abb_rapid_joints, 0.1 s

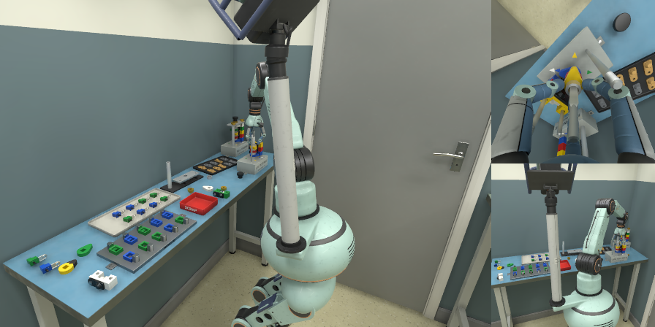R joints 53 28 83 8 63 -74, 325 -441 154, 0 -1 -100, 95 30 0, 33, tips 0 -24 146, 21 12 147, -21 12 147. Torso joints 244. Base. Camera -291 897 597, 41 -84 -36, -89 -45 3
MoveAbsJ [53.4,28.2,82.9,8.0,63.2,-74.3], vmax, fine, tool0;
g_MoveTo 32.6;
Set_thumb [0.0,-24.2,146.4];
Set_index [20.9,12.5,146.8];
Set_middle [-21.1,12.2,146.8];
Set_torso [243.9];
Set_base [0.0,0.0,0.0];

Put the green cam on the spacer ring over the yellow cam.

MoveAbsJ [53.5,27.9,82.5,8.0,63.8,-74.3], vmax, fine, tool0;
g_MoveTo 32.4;
Set_thumb [0.0,-24.3,146.4];
Set_index [20.9,12.3,146.8];
Set_middle [-21.0,12.0,146.8];
Set_base [0.0,-0.2,0.0];
